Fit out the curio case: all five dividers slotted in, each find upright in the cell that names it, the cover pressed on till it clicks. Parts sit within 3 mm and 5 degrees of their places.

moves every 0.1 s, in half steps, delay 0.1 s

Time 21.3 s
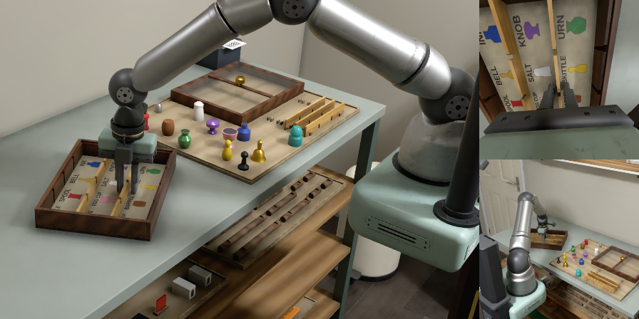C528 R456704589500600500600500491018e530593585

R500486500
R500466500
R510444511
R526432530500502500500
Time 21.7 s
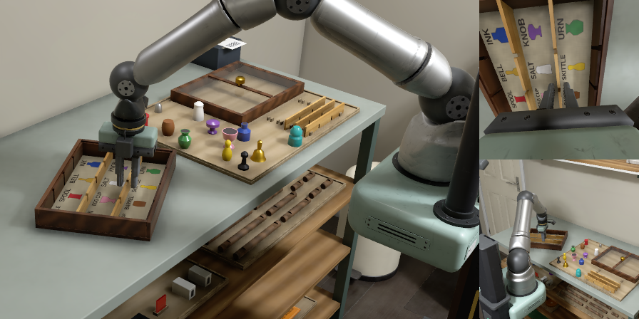C528 R456699589499600501600501491018e531591585

R545438550500506500500
R562462568498510499500
R572486578499510497500
R574496582501510498500
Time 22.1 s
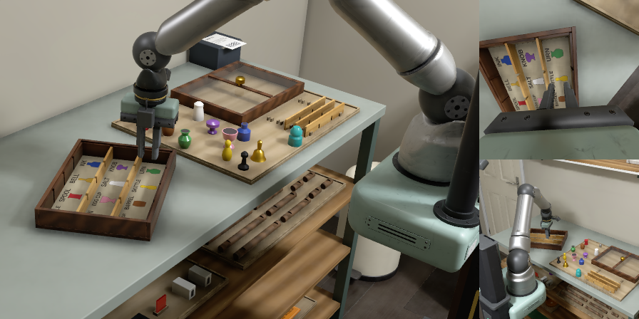C528 R467688601499600500599501486018e540578590

R574498579500512500500
R574500582500512500500
R574500582501512498500
R575500580501512498500
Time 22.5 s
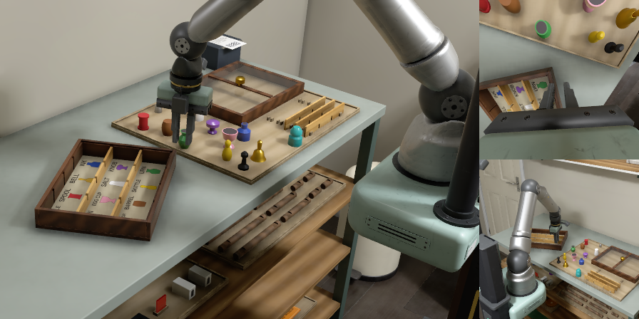C528 R484688619499600501597501477018e548570598

R575500580500512500500
R574500582498510499500
R574500582499510497500
R574500582501512498500
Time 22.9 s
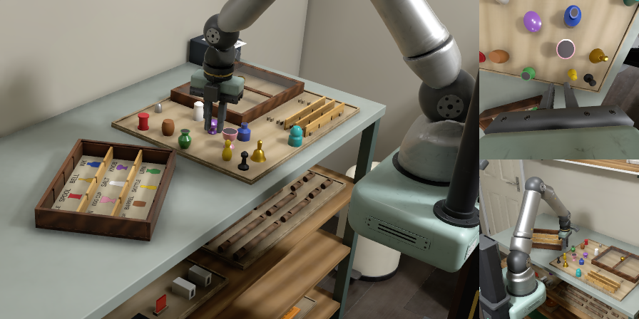C528 R501688637500600500595500469018e555564606

R574500579500512500500
R575500580500512500500
R574500582500512500500
R574500582500510500500
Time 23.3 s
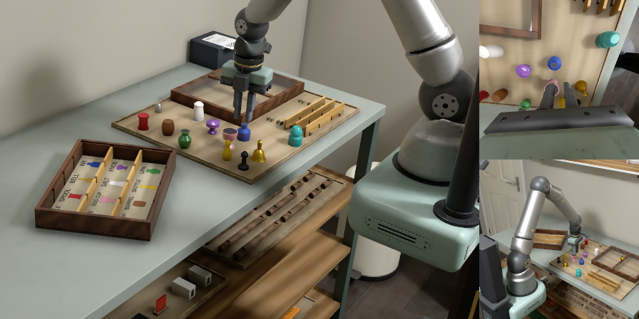C528 R515688653500600500592500461018e562562614

R575500580501510498500
R574500579501512498500
R573500581500512500500
R574500582500512500500e531504549
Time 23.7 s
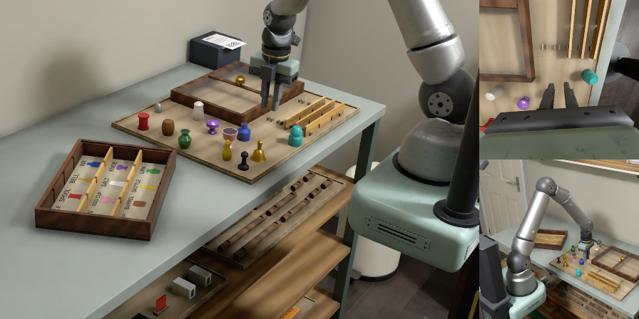C528 R534688673500600500588500452018e568561623

R574502582500512500500
R575504580500512500500
R570510574500510500500
R558518563501506498500
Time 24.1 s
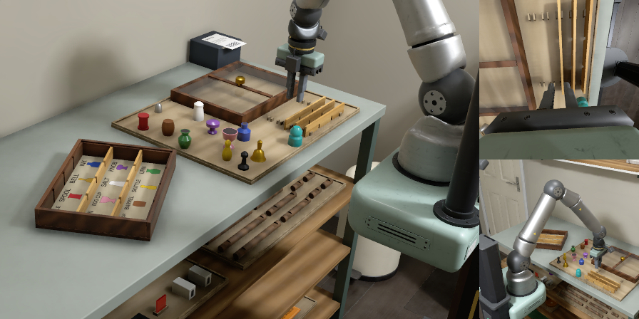C528 R551689691500600500583500445018e574562634

R540526545
R522528525
R508520510
R501508503
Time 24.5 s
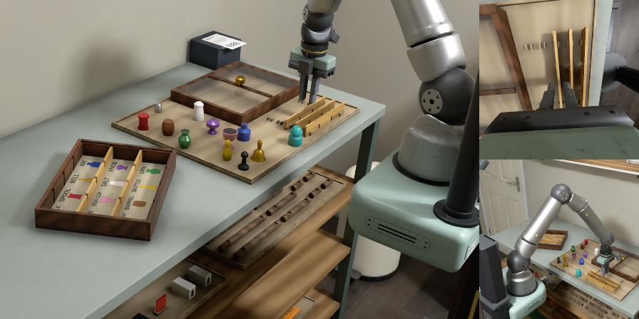C528 R559694700501600500582500443018e576567642

R500502500
hold
hold
R500512500499502502500
